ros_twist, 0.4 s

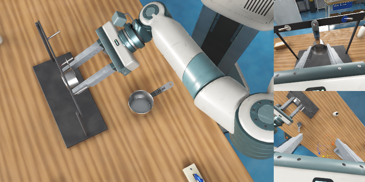R 367 -478 1215, 0 0 -100, 0 -100 0, 128. L 521 -291 949, 75 -50 -44, -55 -83 0, 53. Camera 742 -23 1639, -36 -15 -92, -48 88 5

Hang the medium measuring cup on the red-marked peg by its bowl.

right_twist: {linear: {x: 0.000, y: 0.000, z: 0.000}, angular: {x: 0.00, y: 0.00, z: 0.00}}
right_gripper: {position: 0.128}
left_twist: {linear: {x: 0.012, y: -0.009, z: -0.010}, angular: {x: 0.04, y: 0.05, z: 0.00}}
left_gripper: {position: 0.038}
